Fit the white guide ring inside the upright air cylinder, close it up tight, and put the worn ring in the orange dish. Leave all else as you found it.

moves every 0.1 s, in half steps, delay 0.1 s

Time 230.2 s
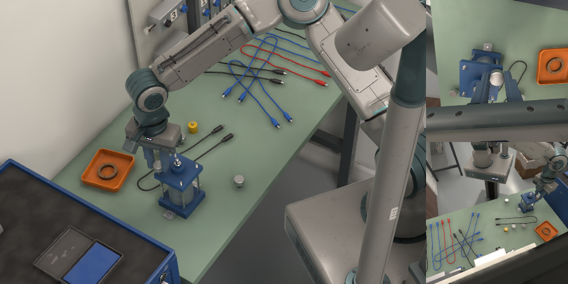C547 R454797512499600500416500554023e533709539

R500500500501628497500e495468462
R500500500501628497500
R500500500499628498500
R500500500499630498500e496472460
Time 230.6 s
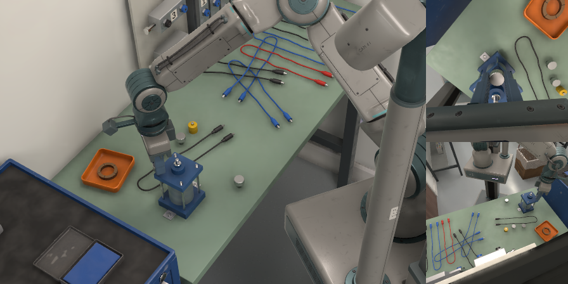C547 R454797512500600500490500600023e532702531

R500500500501628497500
R500500500501628497500
R500500500502628499500e495478461
R500500500502628499500
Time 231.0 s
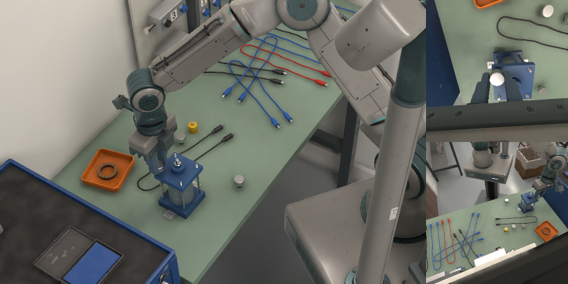C547 R454797512500600500564500577023e531698525

R500500500502628499500
R500500500502628499500
R500500500501628497500e493486461
R500500500501628497500
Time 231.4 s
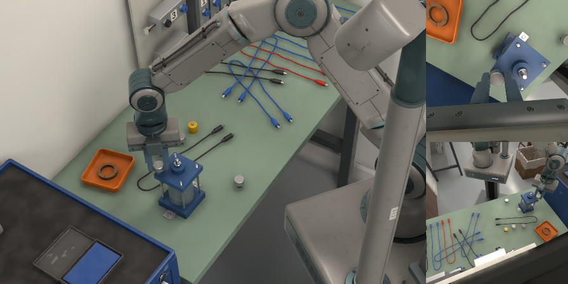C547 R454797512500600500599500487023e530693514

R500500500501628497500
R500500500501602497500
R500498500502554499500
R500498500500516500500
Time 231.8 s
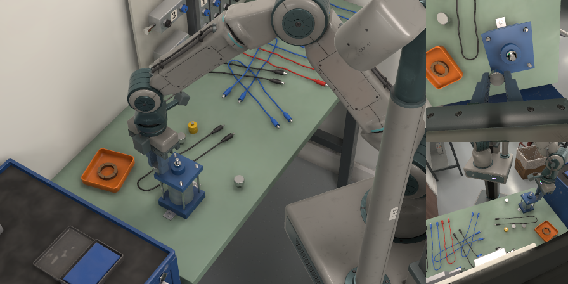C547 R454797512500600500569500428023e529691508

hold
hold
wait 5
R500498500500450500511e503506521
R500498500500400500500
